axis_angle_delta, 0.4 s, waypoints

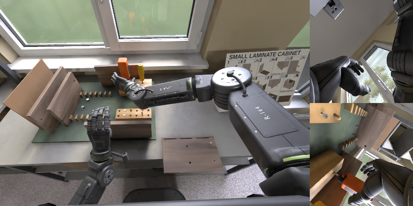R 620 126 907, 97 -6 -25, 6 100 0, 70, tips 13 -2 104, 18 81 105, 4 81 105, -10 82 102, -24 82 89. L 380 151 969, 99 1 15, 14 13 -98, 37, tips 12 -15 105, 18 -64 105, 3 -64 105, -10 -64 102, -23 -66 91. Base. Head -2 52. Camera 128 -1 1342, 61 -2 -79, -4 -100 0

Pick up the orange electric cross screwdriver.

right position: 0.4 1.2 -0.4; rotation: 0.53 0.17 0.83 0.2; gripper: 7.0; thumb: 0.0 0.0 0.0; index: 0.1 0.0 0.0; middle: 0.0 0.1 0.0; ring: 0.0 0.0 0.0; little: 0.0 0.0 0.0
left position: 0.0 0.0 0.0; rotation: 0.89 -0.22 -0.41 0.1; gripper: 3.6; thumb: 0.0 0.1 0.0; index: 0.0 0.0 0.0; ring: 0.0 0.0 0.0; little: 0.0 -0.1 0.0
base: 0.0 0.0 0.0
head: -0.1 0.0
